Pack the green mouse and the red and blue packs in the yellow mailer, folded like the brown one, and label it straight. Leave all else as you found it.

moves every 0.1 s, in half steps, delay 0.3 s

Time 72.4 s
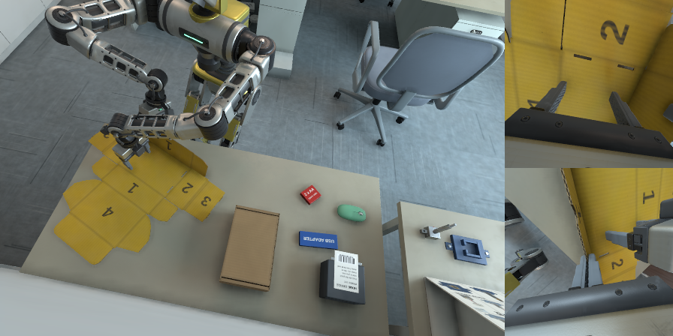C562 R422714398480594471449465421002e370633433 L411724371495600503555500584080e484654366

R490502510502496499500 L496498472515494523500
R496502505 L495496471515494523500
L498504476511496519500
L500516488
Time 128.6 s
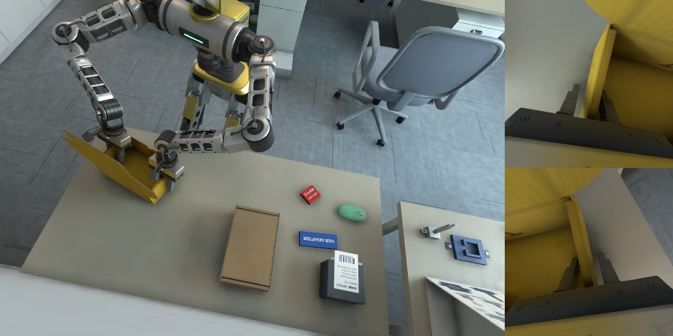C562 R390726373483594471413499549035e359655446 L439726345484594472413499549035e517652357

hold
R500504500
R500506500
hold
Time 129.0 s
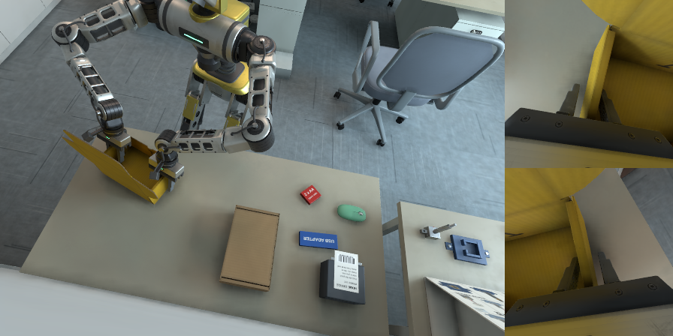C562 R390726372483594470413499549035e359655446 L439726345483594471413499548035e517652357

hold
R498476501 L500476500500500500540
R498446501 L502446499500500500540e505468497
R499428498 L501428497498498501530e510458497
R500432500 L500430500e508462498
R500432500 L500432500
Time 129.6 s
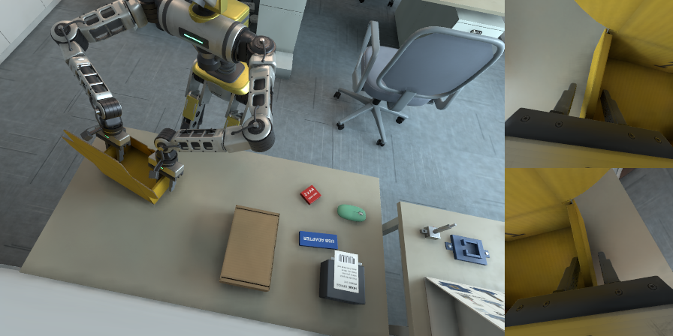C562 R389722373483594471413499549035e359655446 L439722345483594471413499549061e518651357

R497436506502498499500 L507436496499498498500
R493448536507500496500 L538452486500486500500
R486462570512500493500 L570470475503472501500
R485468584516500491500 L592486467503464501500
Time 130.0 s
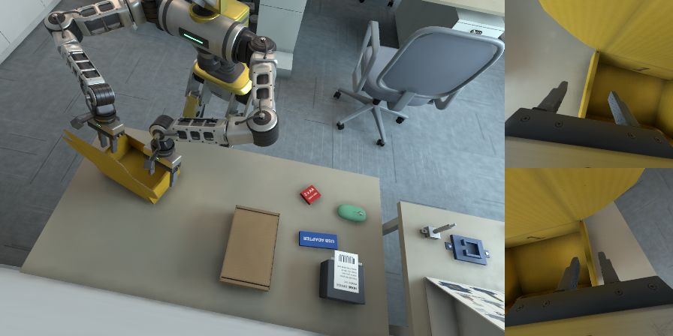C562 R389707373483594470412500548035e358647448 L440707345483594470412500548076e520643357

R484470587517500490500e475476562 L598496466503462501500e578494514
R484470587517500490500 L601502464502462499500e576496517
R482470588516502491500 L601502464502460499500e573500521
R482470588516502491500 L602502466502460499500e571504525
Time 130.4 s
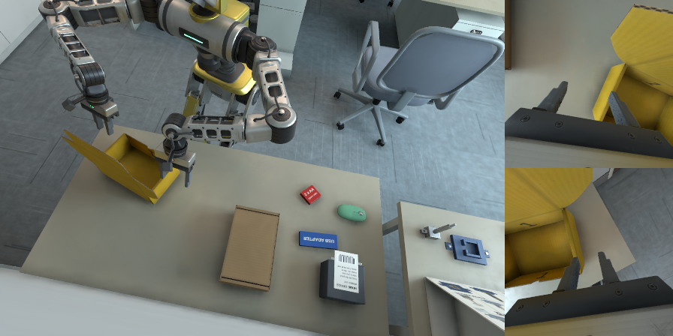C562 R387699385487597478412500548035e353643457 L453701340488594468405499531076e531640358

R484470587517500490500 L602500466501460502500e567500529
R484470587517500490500 L602500466501460502500
R484472582516500491500 L600500465503460501500
R491482551510500494500 L600500465502460499500
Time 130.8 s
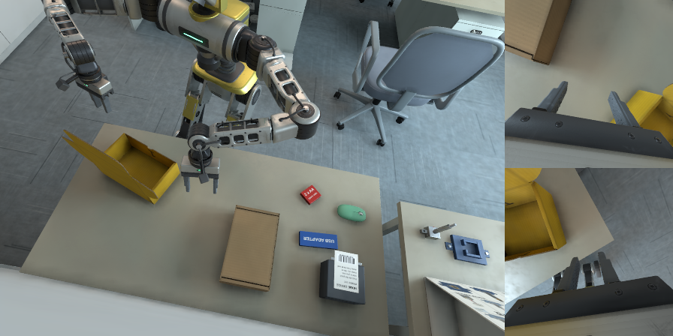C562 R383691407495599491413500549035e349639472 L478701331499595468400498498076e547640363

R498494517 L602502466502460499500
L602502466503460501500
L601500467503460501500
L601500467502462499500e531498526
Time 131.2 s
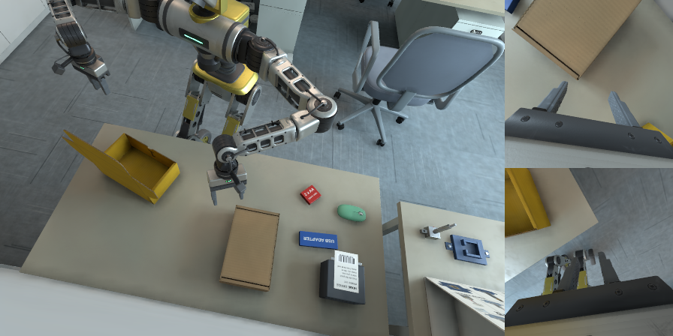C562 R380686420500600499412500548035e347639484 L501701324507595470405497468076e560641370

L601502467502462499500e524496523
L601500467503460501500
L599500468503460501500
L599500468500460500500
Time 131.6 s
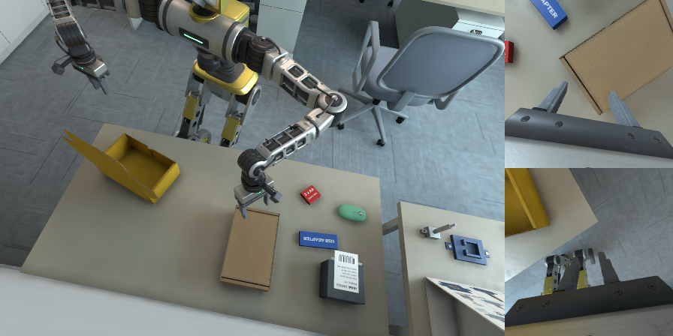C562 R380686420500600500413500548035e347638484 L520701317514596475417498444076e569642376

L599500468500460500500
L601500467502460499500
L599500468502462499500
L599502468502462499500
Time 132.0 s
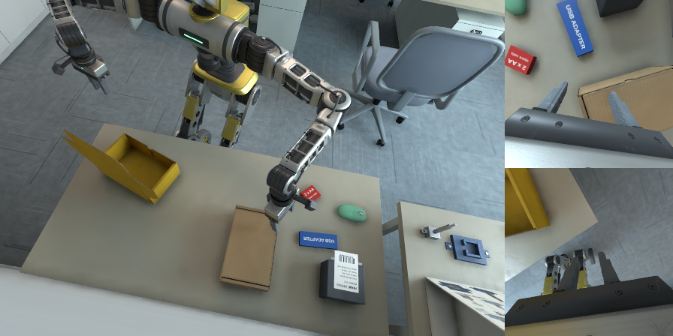C562 R380686420500600500413500548035e347638484 L545701309521596483441498419076e572642379

L594506468501462502500
L577530473500468500500e473504472
L557550480500478500500e470508471
L531538490499488498500
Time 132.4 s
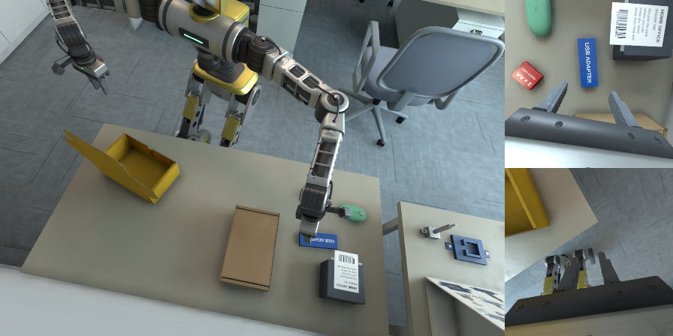C562 R380686420500600500413500548035e347638484 L567702302524597492468500405076e571643378

L510512497499496498500
hold
hold
hold
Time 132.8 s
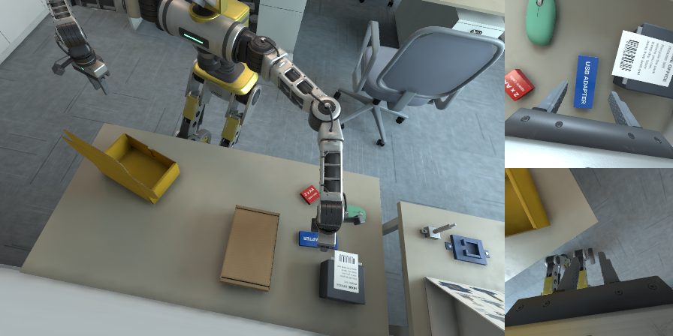C562 R380686420500600500413500548035e347638484 L578709299525597496482500402076e565644373

hold
hold
R500498500
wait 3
L497534504500492500491
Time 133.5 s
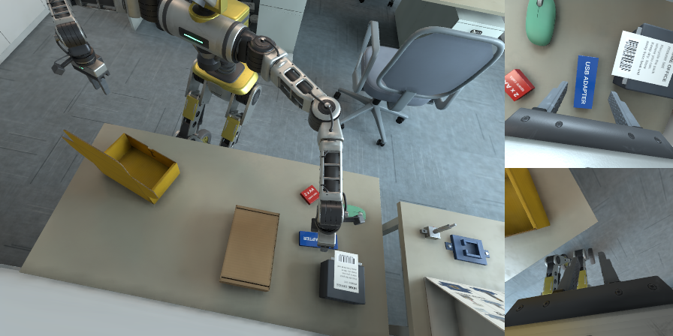C562 R380686420500600500413500549035e347638484 L578709299525597495482500402076e565644373

L497564506500484500500
L498568505500484500500
L500556504500490500500
L502548503
L503538501500498500500
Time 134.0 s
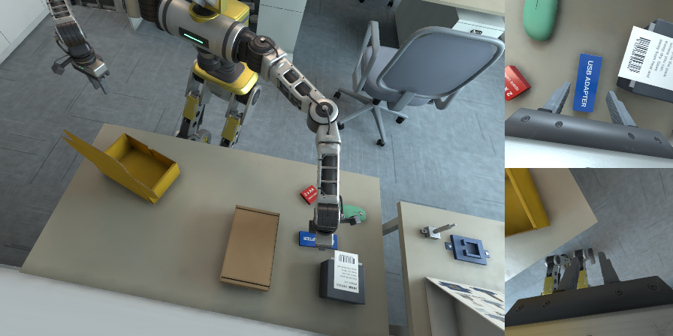C562 R380686420500600500413500548035e347638484 L577716300526597497488500401067e564647372

L503522498
hold
hold
hold
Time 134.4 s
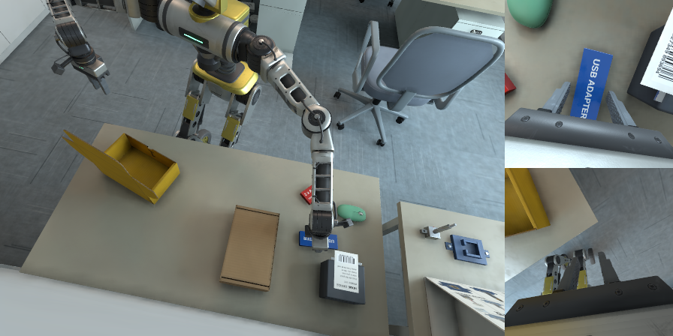C562 R380686420500600500413500548035e347638484 L578727300526597498493500400067e560652370

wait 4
L502498499500500500496
hold
L500500500500500500496
hold
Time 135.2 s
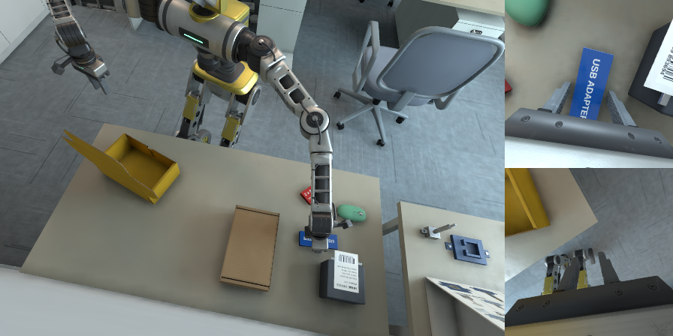C562 R380686420500600500413500549035e347638484 L578728300526597498493500400067e560652370

L500500500500500500496
hold
L500500500500500500496
hold
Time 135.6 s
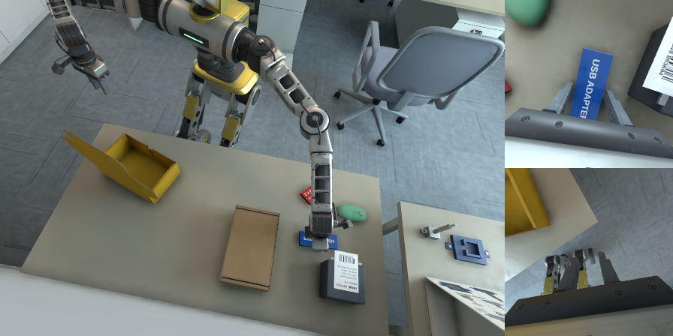C562 R380686420500600500413500549035e347638484 L578727300526597498493500400059e560652370

L500500500500500500496
hold
L500500500500500500496
hold
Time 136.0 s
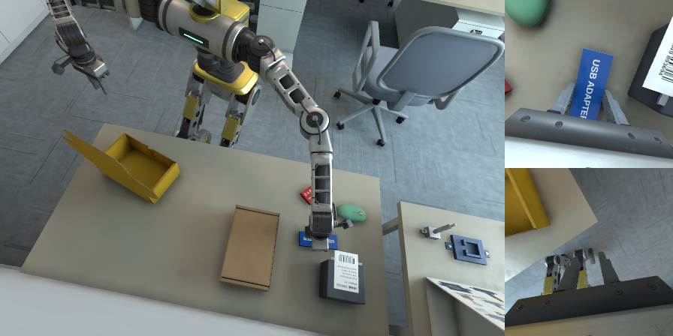C562 R380686420500600500413500549035e347638484 L578727300526597498493500400051e560652370

L500500500500500500496
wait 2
L497474502
L494444501
L496416500
L497400499
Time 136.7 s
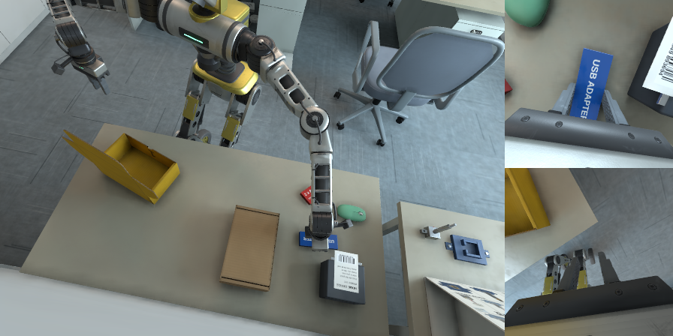C562 R380686420500600500413500549035e347638484 L578727300526597498493500400049e560652370

L497392502500502500500
L487398505500506500500e514464513
L457422517500516500500
L426452527502528499500
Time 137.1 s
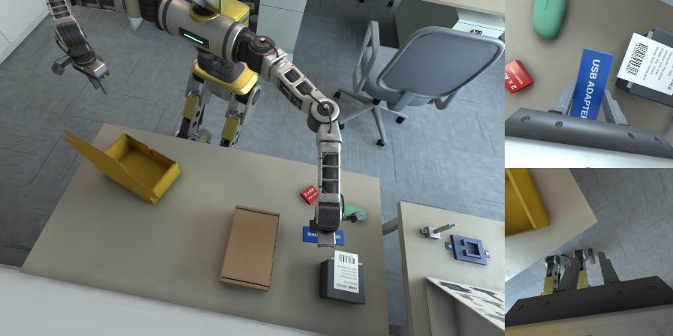C562 R380686420500600500413500549035e347638484 L577708300526597498493500400049e564646372

L409478534502534499500
L401494537501538502500
L399500536501540502500
L397502537501538502500
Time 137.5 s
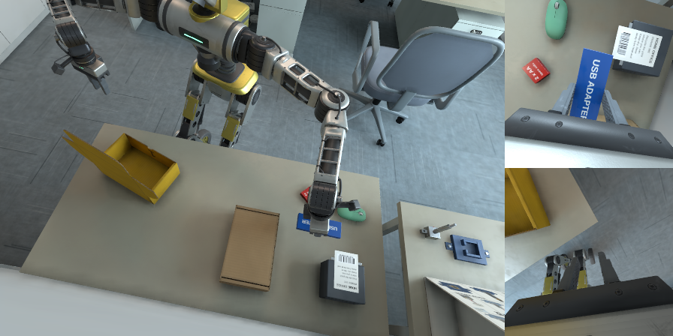C562 R380686420500600500413500548035e347638484 L566693305526596494477500403049e570640377

L397502537501538502500
L398502539501540502500e488492491
L398502539500540500500
L397500537500538500500
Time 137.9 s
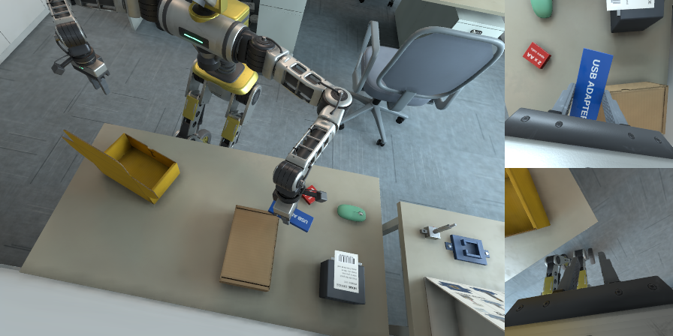C562 R380686420500600500413500548035e347638484 L544692312522597487450500413049e572641379

L397502537503538501500
L398502539503538501500
L398500539500538500500
L397498537498538501500e455490468
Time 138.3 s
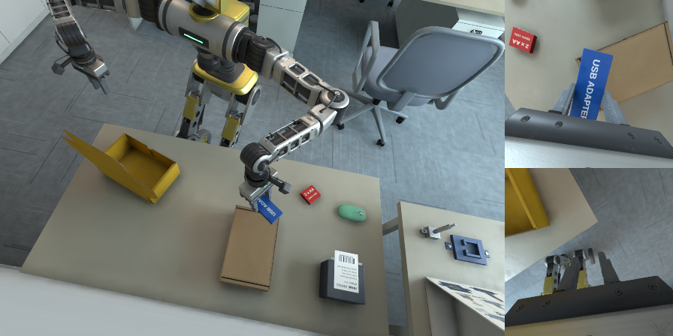C562 R380686420500600500413500549035e347638484 L521692321518596481427500432049e569640377

L397500537501538502500e450484468
L398500539501540502500
L398500539500540500500
L398500539500538500500
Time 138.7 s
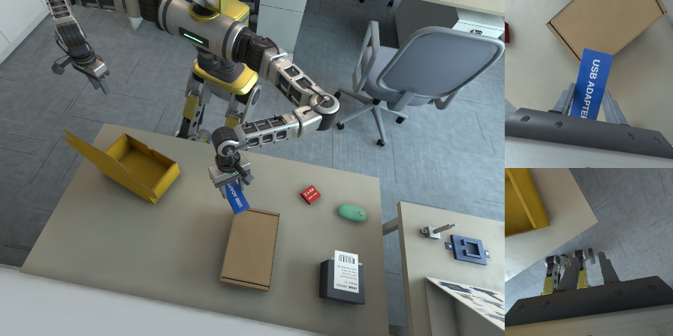C562 R380686420500600500413500549035e347638484 L498692329511596476410500456049e560638370

L398500539500538500500
L399500540501538502500e430490477
L398498539501538502500e423486481
L398498539500538500500
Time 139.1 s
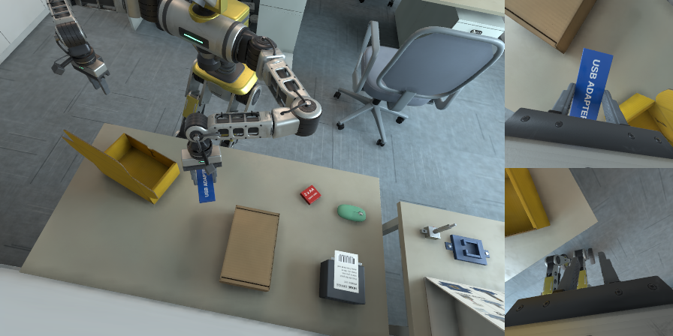C562 R380686420500600500413500549035e347638484 L479692337505597474402500481049e547636363

L398500539500538500500
L399500540500540500500
L399500540499540503500
L402506538499536503500e418502505
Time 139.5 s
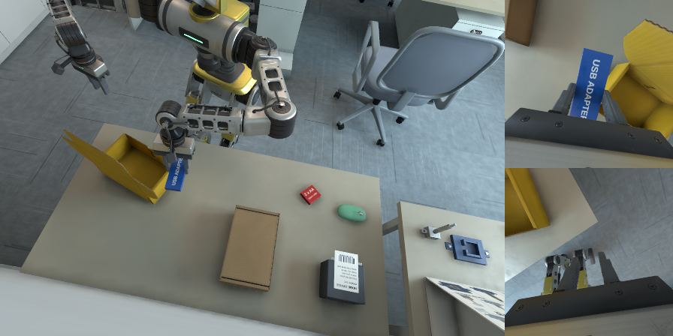C562 R380686420500600500413500549035e347638484 L453692346497597475401500514049e529634358

L419530531500530500500e430508507
L442550523500522500500
L470538512501512502500
L490512503
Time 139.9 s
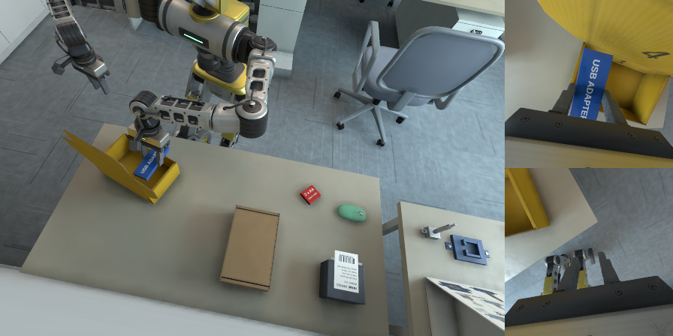C562 R380686420500600500413500548035e347638484 L434693354490597476408500538049e511635358

hold
hold
L495510491
L489524483500502500500
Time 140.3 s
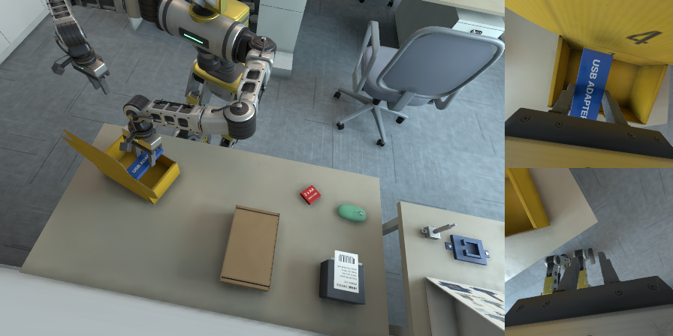C562 R380686420500600500413500548035e347638484 L426700357487597478412499548049e503638359

L489540483
L491552489
L497562495
L499568498498502501500
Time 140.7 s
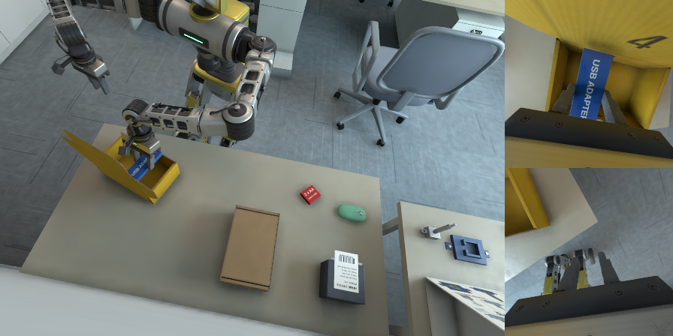C562 R380686420500600500413500549035e347638484 L424704355487597478413499549049e502640359

L500566500
L501560502500500500500e493526504
L501544502e495514503
L500526500
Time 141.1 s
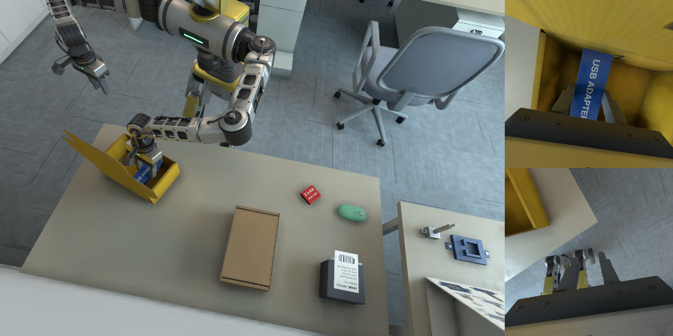C562 R380686420500600500413500549035e347638484 L423718354487597478413500550049e501647359

L500512500
hold
hold
hold
